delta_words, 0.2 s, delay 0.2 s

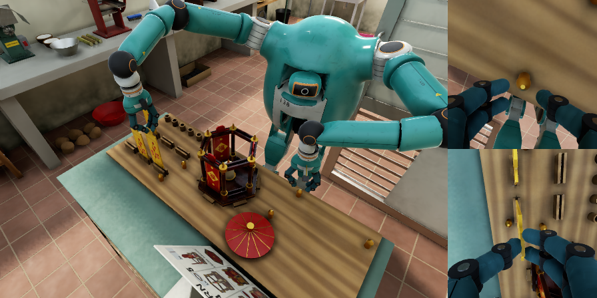R -271 534 652, 4 100 6, 65 -7 75, 0, tips 0 -8 145, 12 8 146, -12 8 147. L 253 697 528, 7 100 -1, -95 7 29, 29, tips 0 24 145, 12 -22 146, -12 -22 147. Base. Camera 776, -2 70 71, 100 2 0

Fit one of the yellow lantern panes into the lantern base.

R right 41 up 84 near 18 ccw 10 open 1t500515493i500489495m500489495 L right 0 open 1t500499500i500500500m500500500
